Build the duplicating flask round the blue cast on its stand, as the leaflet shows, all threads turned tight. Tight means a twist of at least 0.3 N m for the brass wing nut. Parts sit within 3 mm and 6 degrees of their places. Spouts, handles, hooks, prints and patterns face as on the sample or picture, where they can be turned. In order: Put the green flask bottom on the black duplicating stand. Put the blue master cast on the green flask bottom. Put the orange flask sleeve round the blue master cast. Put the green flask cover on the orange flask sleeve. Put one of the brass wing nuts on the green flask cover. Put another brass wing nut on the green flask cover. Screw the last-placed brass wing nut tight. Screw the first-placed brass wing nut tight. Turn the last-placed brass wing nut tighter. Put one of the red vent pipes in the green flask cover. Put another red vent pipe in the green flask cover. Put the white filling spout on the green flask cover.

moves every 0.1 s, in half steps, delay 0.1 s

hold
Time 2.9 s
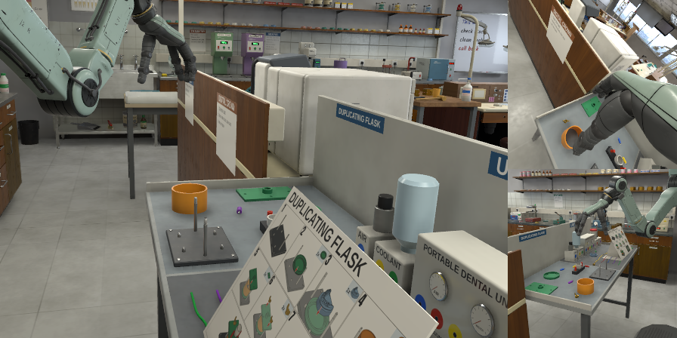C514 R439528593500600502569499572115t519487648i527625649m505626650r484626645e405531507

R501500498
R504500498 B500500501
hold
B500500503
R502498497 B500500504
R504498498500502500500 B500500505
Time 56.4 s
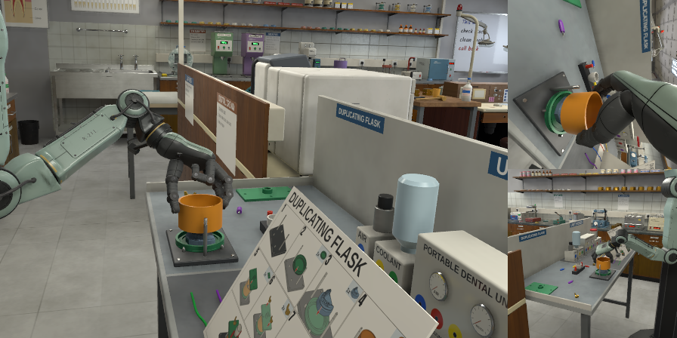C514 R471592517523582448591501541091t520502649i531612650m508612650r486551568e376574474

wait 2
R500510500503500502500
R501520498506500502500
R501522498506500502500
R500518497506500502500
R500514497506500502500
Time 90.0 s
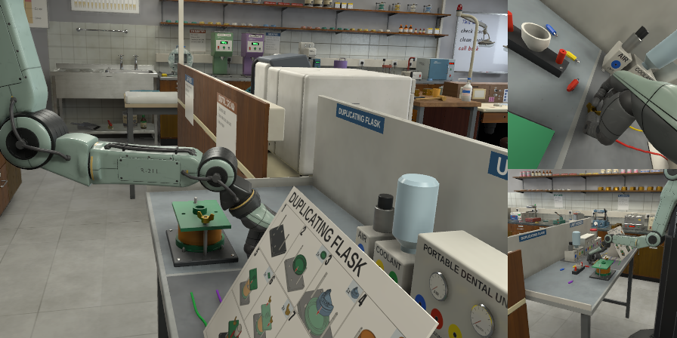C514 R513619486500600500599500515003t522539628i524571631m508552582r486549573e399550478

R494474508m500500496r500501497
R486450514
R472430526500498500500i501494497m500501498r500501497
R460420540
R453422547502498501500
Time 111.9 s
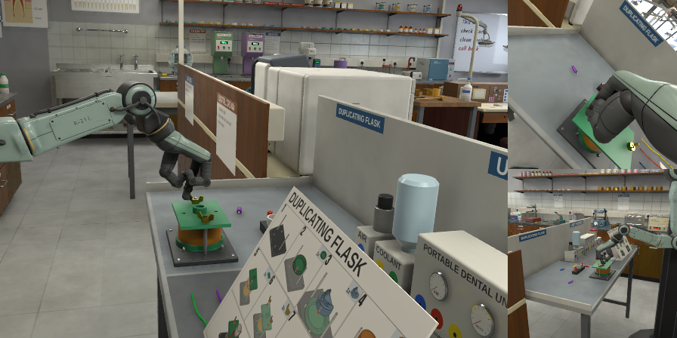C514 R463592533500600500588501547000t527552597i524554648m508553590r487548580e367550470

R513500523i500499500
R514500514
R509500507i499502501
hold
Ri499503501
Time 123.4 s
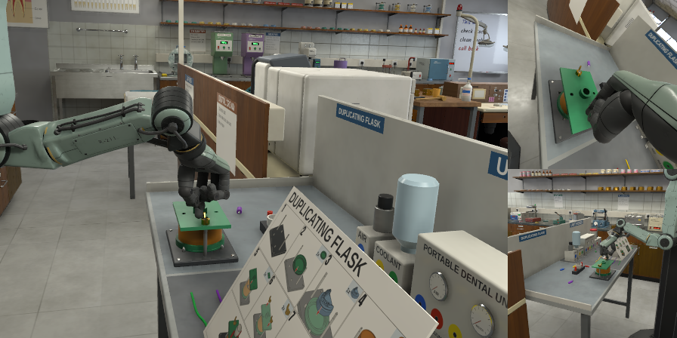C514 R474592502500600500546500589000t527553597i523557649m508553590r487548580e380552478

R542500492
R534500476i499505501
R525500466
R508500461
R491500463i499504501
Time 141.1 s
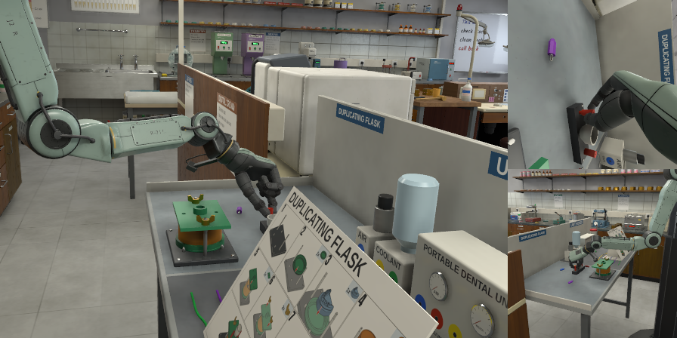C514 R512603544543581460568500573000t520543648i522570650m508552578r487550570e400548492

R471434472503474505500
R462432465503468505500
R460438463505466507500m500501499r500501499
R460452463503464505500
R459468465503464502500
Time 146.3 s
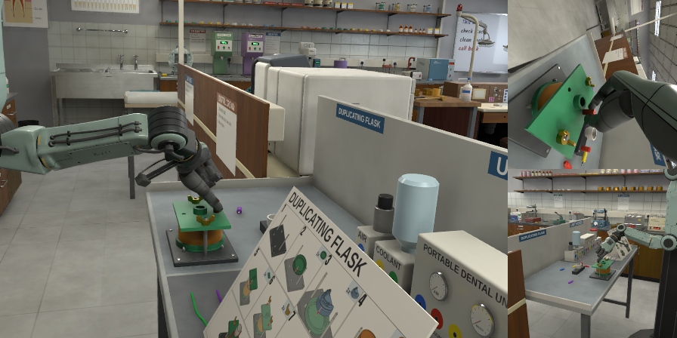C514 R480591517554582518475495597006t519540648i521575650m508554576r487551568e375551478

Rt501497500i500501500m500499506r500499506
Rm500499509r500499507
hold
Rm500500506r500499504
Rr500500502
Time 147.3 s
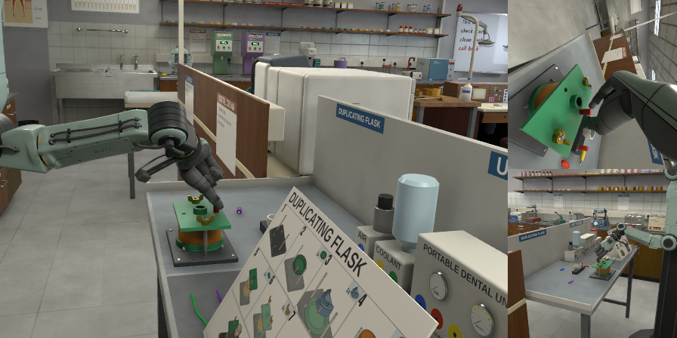C514 R480588518555582518477494597010t520536648i521577650m508552589r487549580e375551478

R528486510501528511500
R535496510500534513500
R537498509501536511500
R535500510503536510500
R534500509503536510500
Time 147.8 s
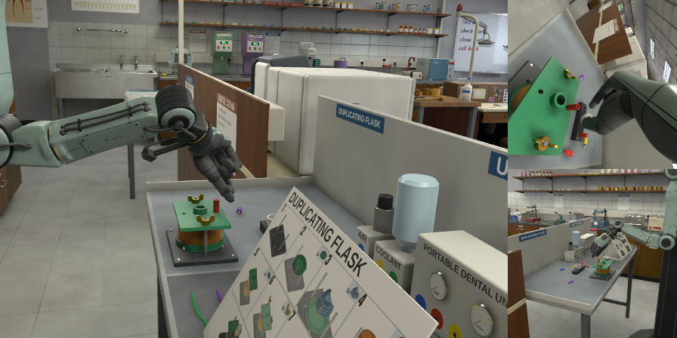C514 R489585519548588502510492599013t519534649i521578650m508552589r487549580e380552478

R534498509501538508500
R535498510498538506500
R537500511499538504500
R535500510499538504500
R537500509498538503500
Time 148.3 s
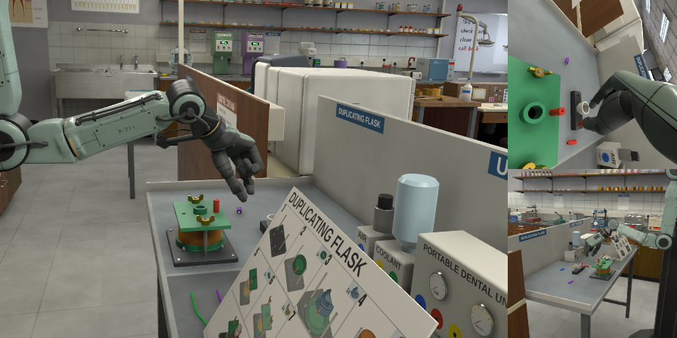C514 R498585521540591488542494591013t519534649i521578650m508552589r487549580e384551479

R537502509498538503500
R535508510496536502500
R535512510494538501500
R535518510496538499500
R535524510494536498500
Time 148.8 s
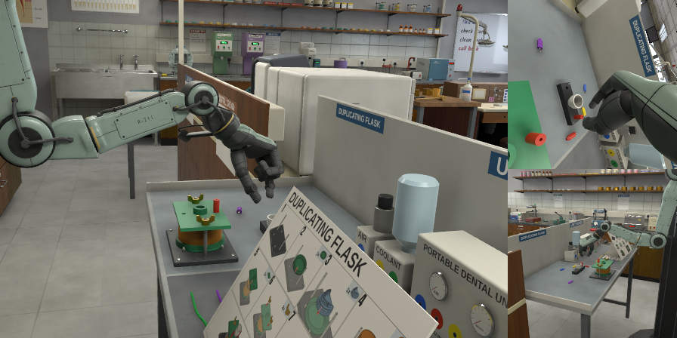C514 R509588523529591470574499567013t519534649i521578650m508552589r487549580e395550484

R534528509492536497500
R531528509492534497500
R523522506494524498500
R515514504497516498500
R507508501
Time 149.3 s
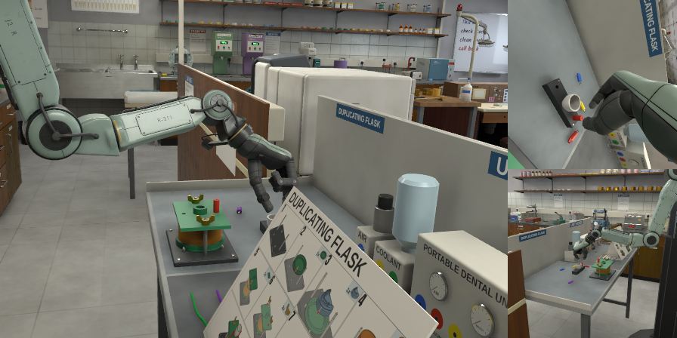C514 R516594525521588458589500545013t519534649i521578650m508552589r487549580e403548491

R503502500500502500500
hold
hold
hold
R503518492
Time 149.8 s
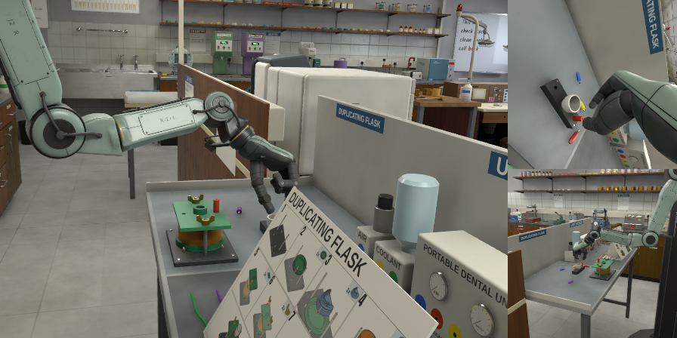C514 R516594525521588458590500544013t519534649i521578650m508552589r487549580e404548491

R507536482
R509542479
R509538482t500504500i500498500
R508530486t500503500i500499500
R504524488t500507499i500495499r500500499
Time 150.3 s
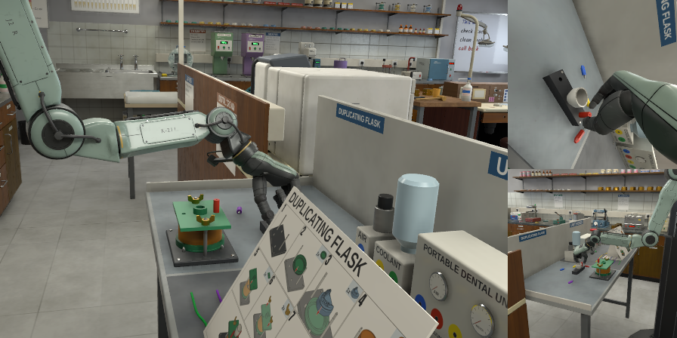C514 R519604520520588458590500544010t520536649i521577650m508552589r487549580e404548490

R502512494t500502500i500499500r500499500
Rt500503499i500498499
Rt501508498i501493499m500500498r500500498
Rt500500499i500501500m500500501r500501500
Rt500504499i500497499m500500499r500501499
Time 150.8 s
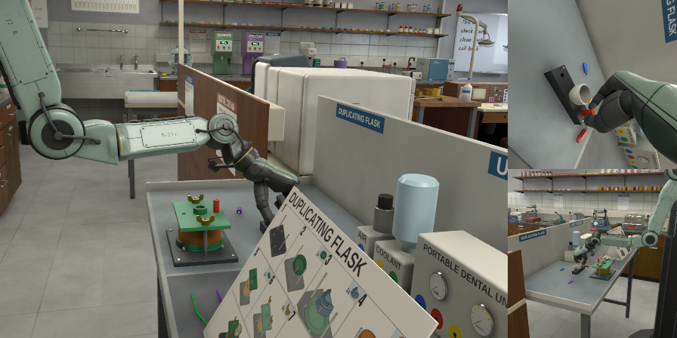C514 R519606519521588458590500544001t520542648i521572649m508552588r487548578e404548490

Rt500499500i500501500m500500501r500500501
Rt500506499i501494499m500500498r500500499
Rt501512497i502488497m500500496r500500496
Rt501514496i502486496
Rm500500496
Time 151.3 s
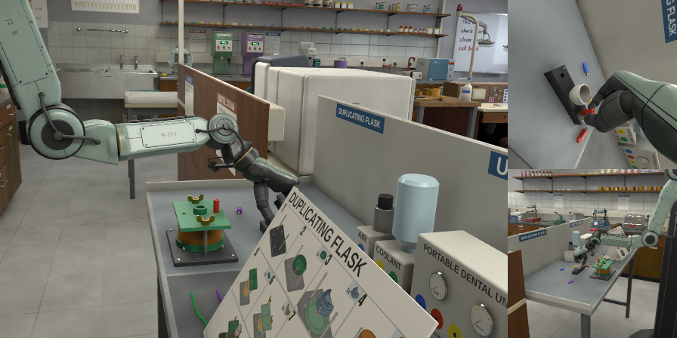C514 R519606519521588458590500544000t520543648i522571649m508553586r487549576e404548489

Rt501514496i502487496m500500496r500500497
Rm500500496r500500497
Rm500500496r500500497
Rm500500496r500501497
R500498500
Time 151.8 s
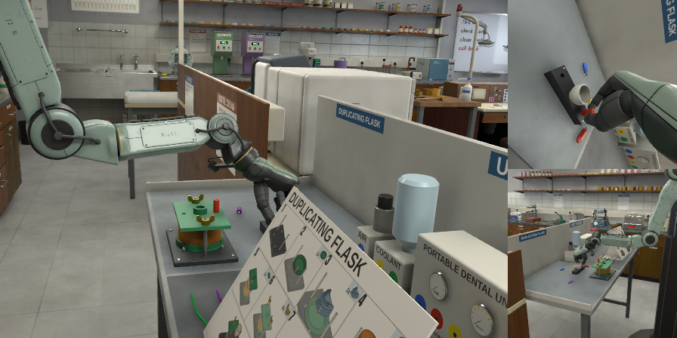C514 R519606519521588458590500544000t520544648i522571649m508553579r487549571e404548489

R500480500m500501497r500501497
R497458498500498500500
R484438485502488501500
R468428472505478504500i502486495m500500499r500502499
R457422461506472505500
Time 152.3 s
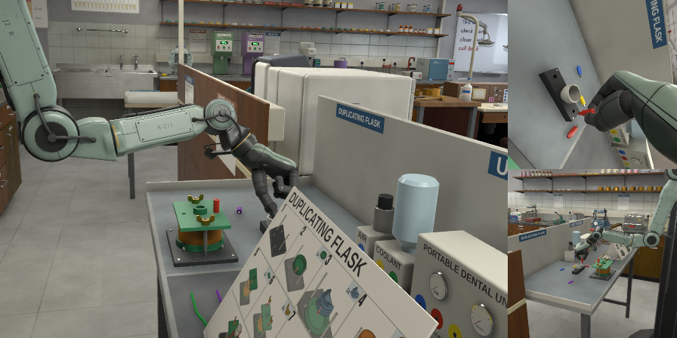C514 R516593517523589461585500552000t520544648i522571649m508554577r487550568e400549486

R454418458508468506500
R453424460508466506500
R453432463506466505500
R451446469506466505500
R449460475505466504500
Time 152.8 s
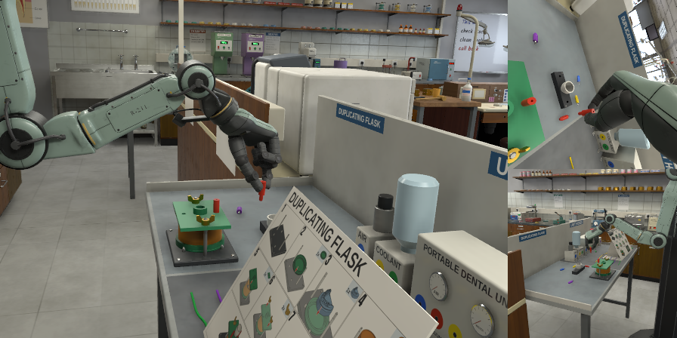C514 R504575508530592475567498574000t520544648i521571649m509554576r487552568e392551481

R448476479505464504500
R448488485503464502500
R447496489504464501500
R448502492504464501500
R448506495504464501500
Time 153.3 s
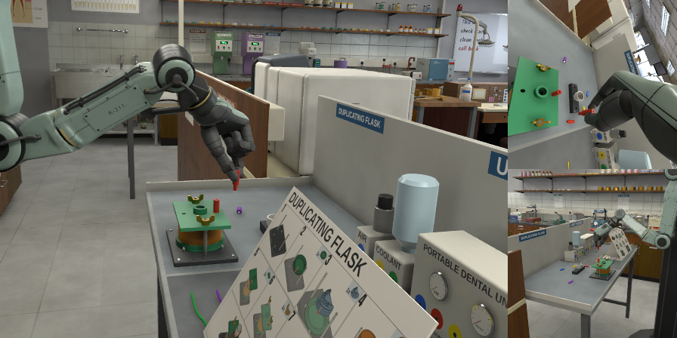C514 R490570504536593490538495592000t520544648i521571649m509554576r487552568e385551478

R447510499504464498500
R446518503505466497500
R446526510504466495500
R445534518502464494500
R444540522502464494500
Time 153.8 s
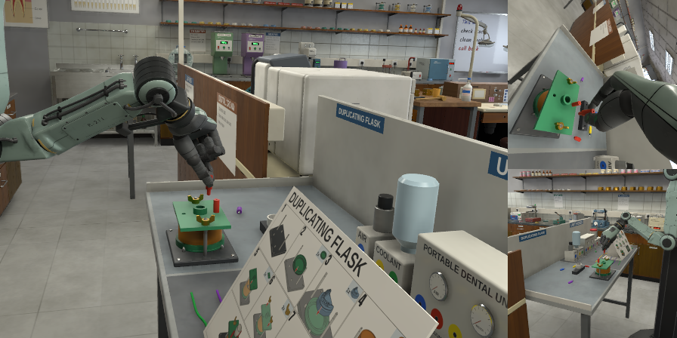C514 R476574506541591506505491599000t520544648i521571649m509554576r487552568e376551478

R447544525502468494500
R452542525502470494500
R464532520502476494500
R477522513501484496500
R489510507
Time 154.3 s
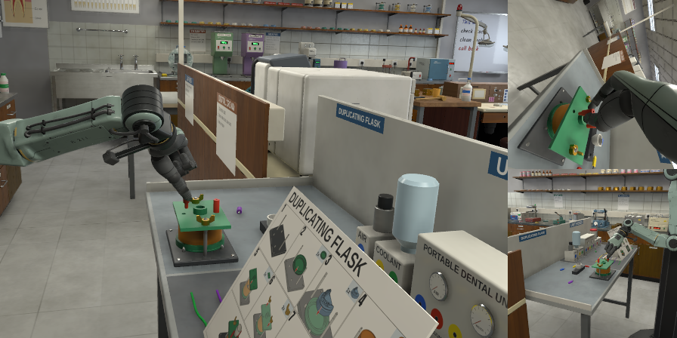C514 R463584513543588519477490597000t520544648i521571649m509554576r487552568e367551479

hold
R500500500t502514495
hold
hold
R504504501496500515500
R510506503492500529500
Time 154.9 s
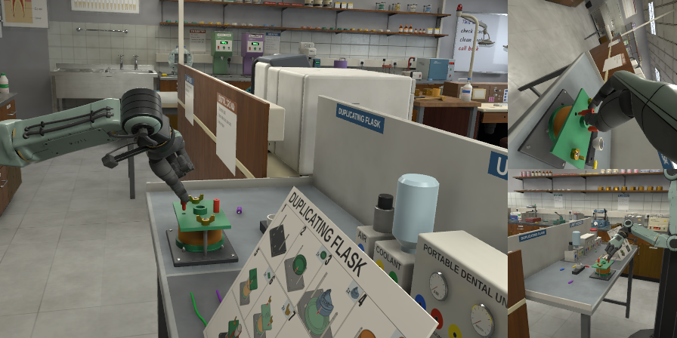C514 R462585513543588520476490596000t520544648i521571649m509554576r487552568e366551479

R515506504492500532500
R514506501494500526500
R507504501496500515500
R500502500
R499502502
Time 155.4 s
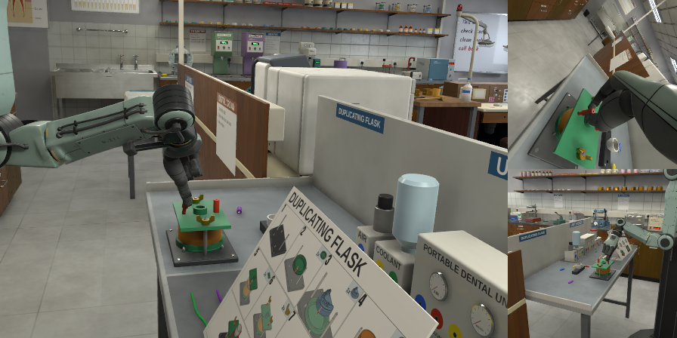C514 R464587514521597514478491597000t520544648i521571649m509554576r487552568e380552478

R502502501
R503502500502500497500
R501502498502500494500
R494502498503500487500
R488504498505500481500
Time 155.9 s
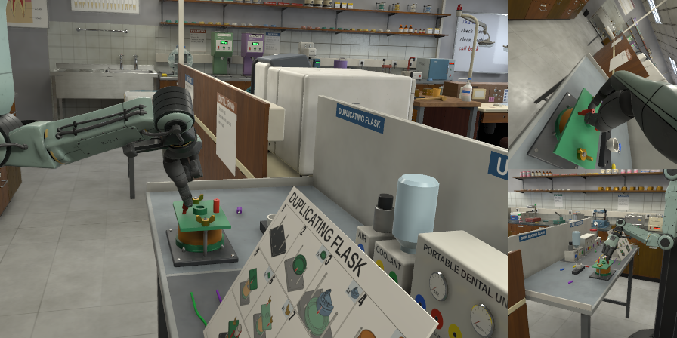C514 R465588514525596515478490597000t520544648i521571649m509554576r487552568e377551478

R484506498506500477500
R487510497506500477500
R492516497503500487500
R497518498501500496500
R501520498
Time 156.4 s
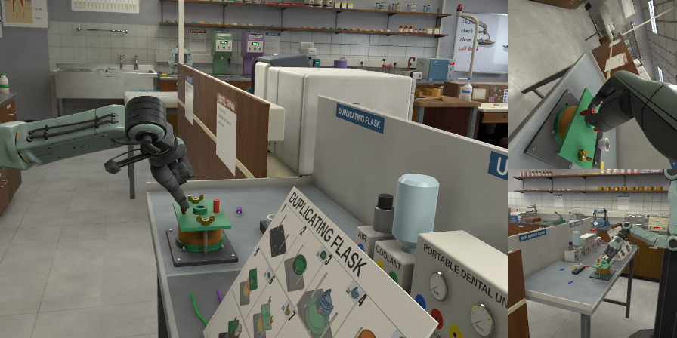C514 R462590513540590519476490596000t519544648i521571649m509554576r487552568e366551479

R501518498
R498514499t504512496
hold
hold
hold
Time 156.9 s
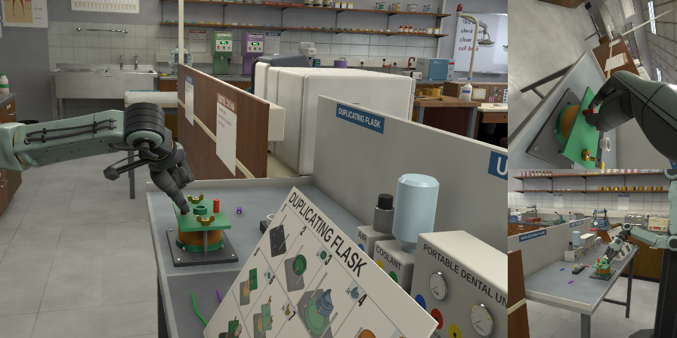C514 R462591513541589520476489596000t518545647i521572650m509554576r487552568e366551479

hold
R498506499t502506498i501493498
R500502500t500499500i500499500
R500502500i500501500
hold
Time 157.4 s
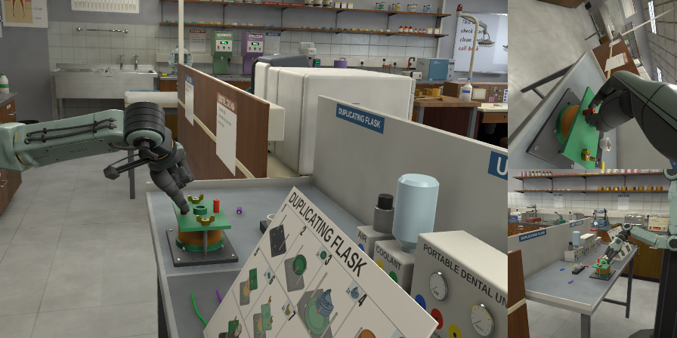C514 R462591513541589520476490596000t518544647i521572650m509554576r487552568e366551479

Rt500499500i500501500
hold
Rt500495500i499504500
Ri499504499
Rm500500501r500499501
Rt501496501i500501500m500499506r500498505
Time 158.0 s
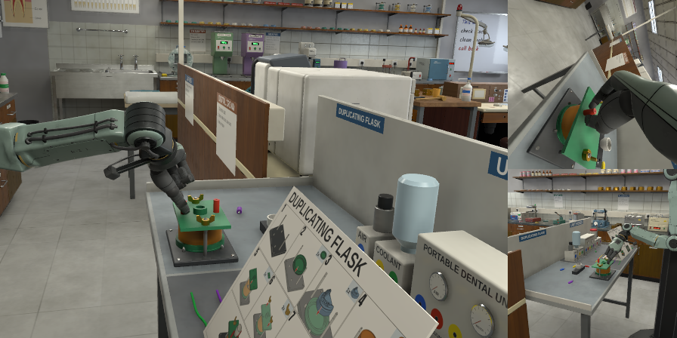C514 R462592513540589520476490596006t518540647i521577650m509554576r487552568e366551479

Rt501496501m500500507r500499506
Rt501496501i500500501m499499509r500499506
Rr500499506
Rm499500506r500498505
Rm500500503r500499504
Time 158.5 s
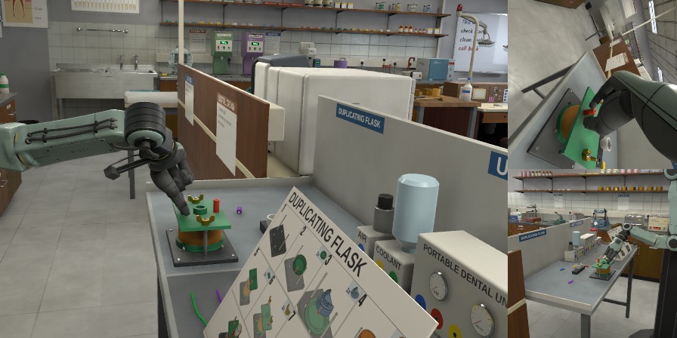C514 R462592513540589520476490596012t519535648i521579650m508552586r487549576e366551479

Rm500500503
R500496500
R503476502
R512456504498500499500t500498500i499501500
R544458515499496494500t500494500i499505500
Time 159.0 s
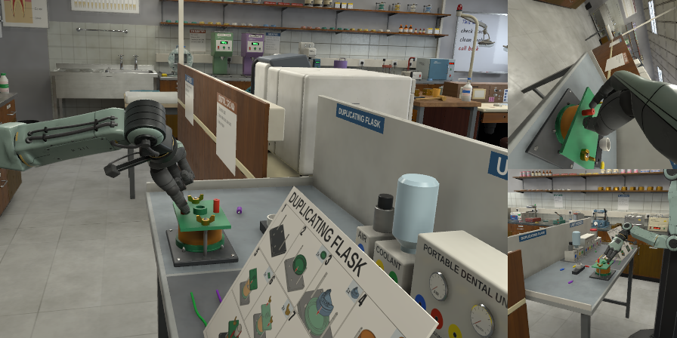C514 R463588513540589519476490597012t519535649i521579650m508552589r487549579e368551479

R580474528499494492500t500491500i499508500
R599486533497492490500t500489500i499510500
R602494532497492488500t500489500i499511500
R601506534498492486500
R593518533497492488500
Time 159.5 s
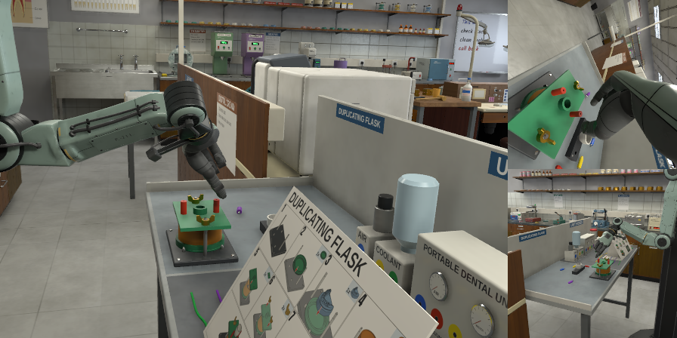C514 R484582520546586520470494595029t519523649i519589650m508552590r487549579e387551478

R584536529497494488500
R574550526499496489500
R555546518499496492500
R535532510
R515518504
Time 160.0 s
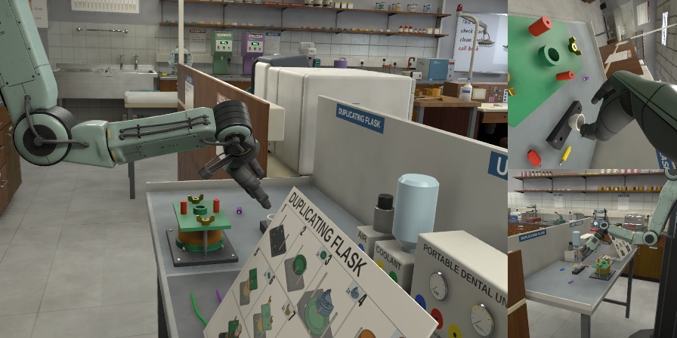C514 R507593528553582521464499593035t519519649i519593650m508552590r487549579e407548481

R502506501500500497500
hold
hold
hold
R512516504
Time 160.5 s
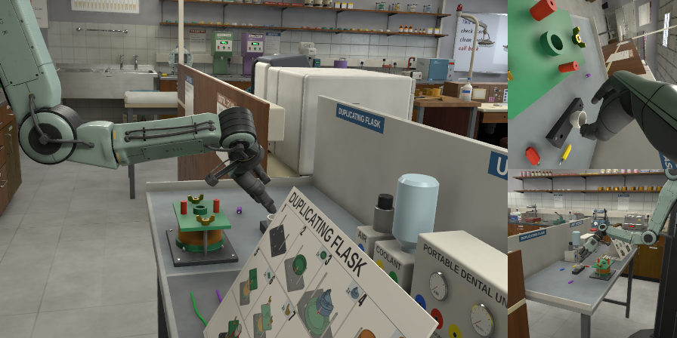C514 R508594528554582521464500593035t519519649i519593650m508552590r487549579e407548481

R522532507
R525538510
R524536509t500503500i500497500
R519528508t501503500
R512520504t501510499i501491499m500500498r500500499
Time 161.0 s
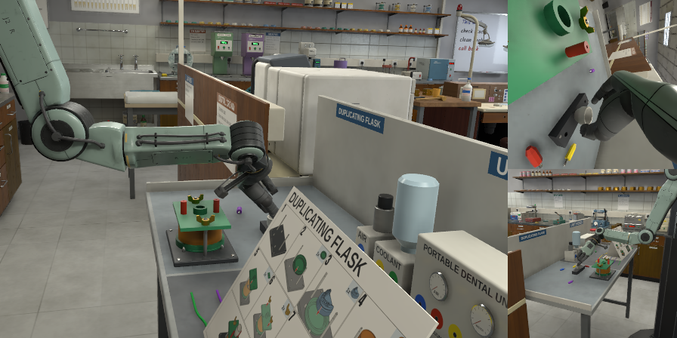C514 R513602530554582521464500593034t519519649i519593650m508552590r487549579e412546482

R506510502t500502500i500497500m500501500r500500501
Rt501506499i501492499m500500499r500500499
Rt500498500i500502500m500500501r500500501
R500500500m500500501
hold
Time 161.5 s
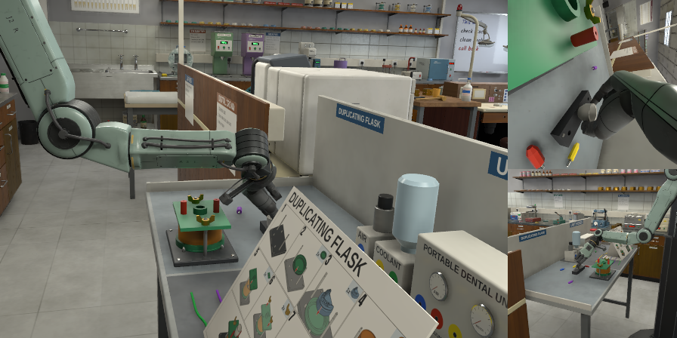C514 R515605531554582521464500593026t520525648i520587650m508552589r487549579e414545482

Rt500499501
Rt500501500i500499500
Rt500504500i500496500
Rt500505500
Ri500496500
Rt500499500i500499500
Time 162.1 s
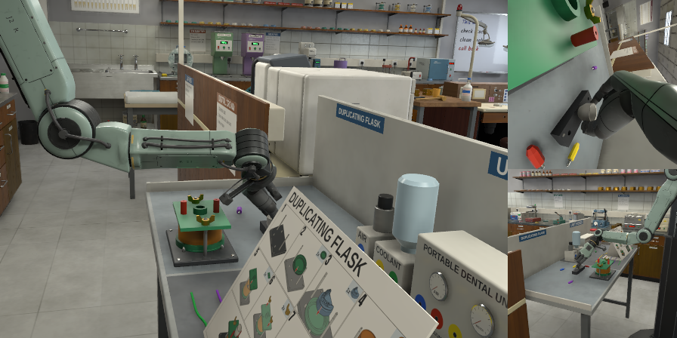C514 R515605531554582521464500593024t519526649i520586650m508552589r487549580e414545482

Rt500506499i500493499m500500499r500500499
Rt501514497i501486497m500500496r500500496
Rt502521495i503481495
Rm500500496r500500496
Rt502520495i503481495m500500496r500500497
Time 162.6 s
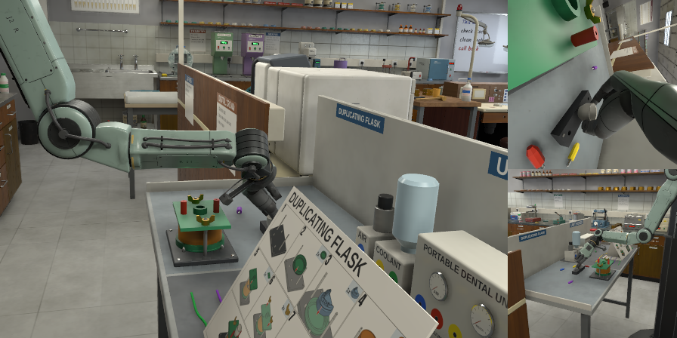C514 R515605531554582521464500593021t520528648i520584650m508552586r487549576e414545482

Rm500500496r500500497
Rm500500496r500500497
Rm500500496r500501497
R500496500
R500478500m500500497r500501497
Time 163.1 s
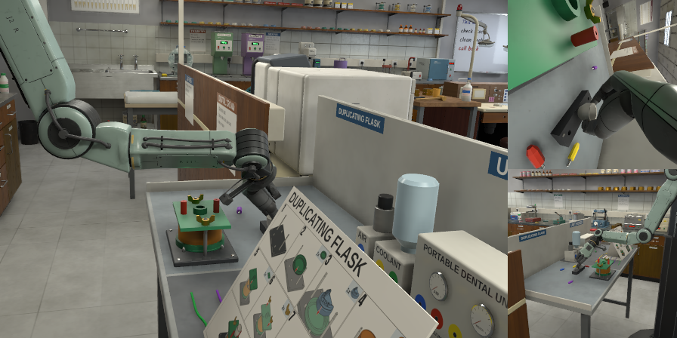C514 R515605531554582521464500593021t520528648i520584650m508553580r487549572e414545482

R496458502
R479444507m500501498r500501497
R463436514
R451430520500498500500
R443430521
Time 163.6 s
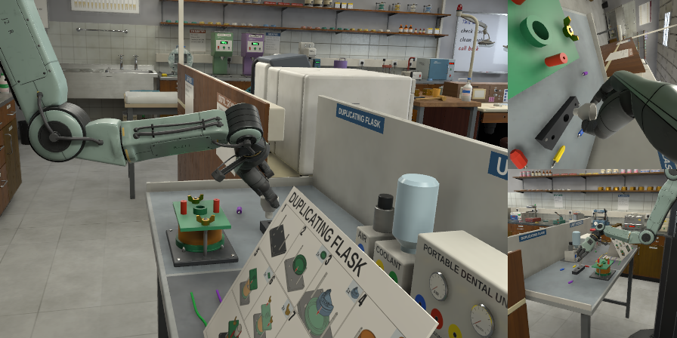C514 R509591533554581521464500593022t520528648i520584650m508553577r487551568e410547482

R436436516500498503500
R428446507
R421466491502496501500
R415484476
R417498460502496501500
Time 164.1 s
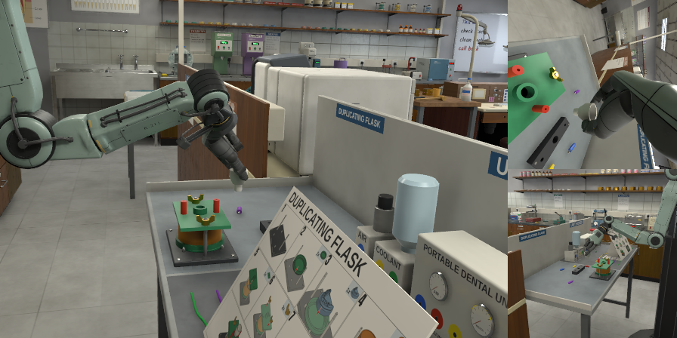C514 R490577534553582522461500592022t520528648i520584650m508554577r487551568e396550481

R426508446
R443512437500498503500
R459514436499498502500
R471512449499498502500
R482510468
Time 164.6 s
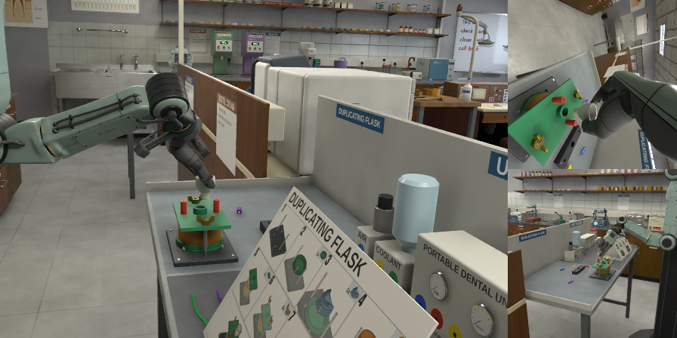C514 R472579518552582524459499591022t520528648i520584650m508554577r487551568e376551478

R492506484
hold
hold
R500500500
hold
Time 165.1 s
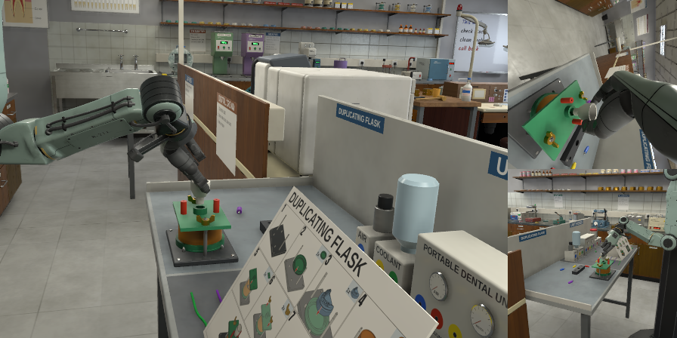C514 R471580516551582524459499591022t520528648i520584650m508554577r487551568e375551478

hold
R500500500499500502500
R504502501497500508500
R509504502496500515500
R510506503492500519500
R509506505491500518500
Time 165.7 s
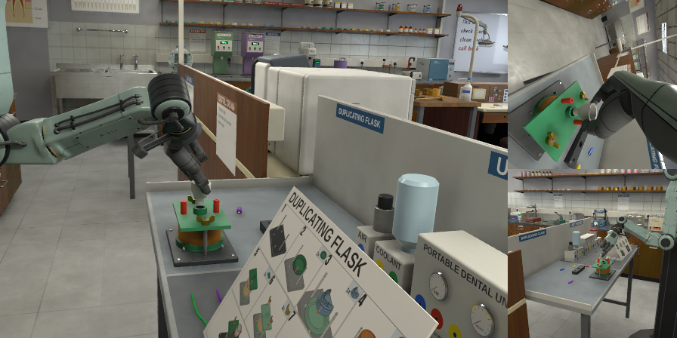C514 R472580516545587522459498591022t520528648i520584650m508554577r487551568e379552478

R505504504494500513500
R502504501
R502502501
R502502501501500498500
R503502500501500496500
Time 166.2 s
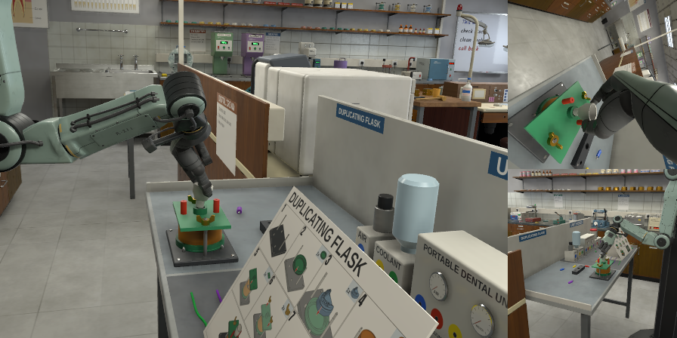C514 R473582517538590519459498591022t520528648i520584650m508554577r487551568e385551478

R501502498502500494500
R496504499506500489500
R490504497507500485500
R487506494507500482500
R487508494507500482500
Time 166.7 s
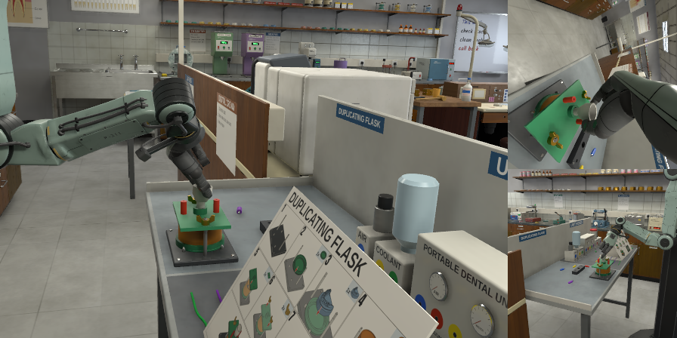C514 R472583516548585523459499591022t520528648i520584650m508554577r487551568e378552478

R492512497506500489500t500519496m500501499r500501500
R498514499
R500516500
R500516500
R500514500
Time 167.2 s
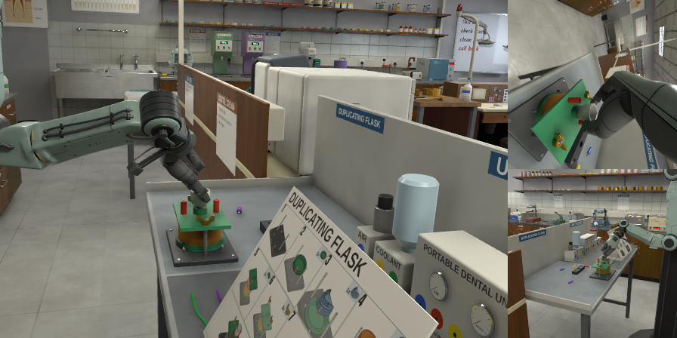C514 R471586516552582525459498591022t518528648i520584649m508554576r487552568e373551478

R500514500
hold
Rt504520496
hold
hold
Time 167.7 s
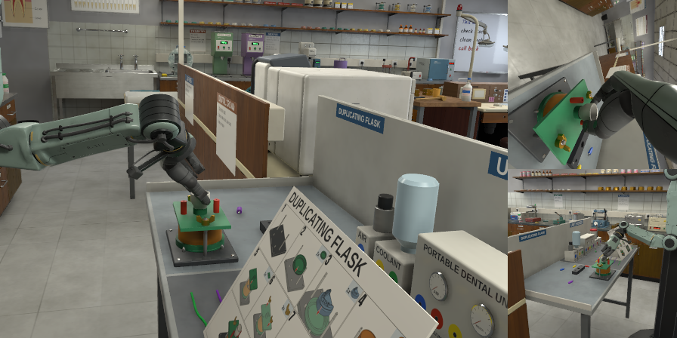C514 R471587516552581525459498591022t518528648i520584649m508554576r487552568e373551478

hold
R500504500t502510498i501490498
R502502501t500499500i500499500
R502502501i500501500
hold
Rt500499500
Ri500501500
Rt500496500i500504500
Rt500496500i500505500
